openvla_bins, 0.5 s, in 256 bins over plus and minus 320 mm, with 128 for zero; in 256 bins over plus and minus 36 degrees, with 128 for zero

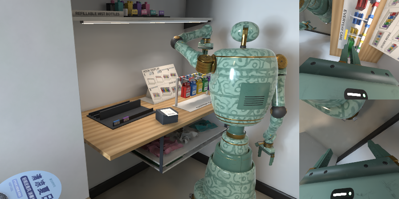R 891 465 1823, -1 94 33, -27 -32 91, 110. L 434 -329 1872, -3 95 33, -70 -25 67, 9. Base. Camera 1500, 1 -94 -33

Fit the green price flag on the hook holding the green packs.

128 128 128 128 128 128 255 152 148 149 128 128 128 0 128 128 128
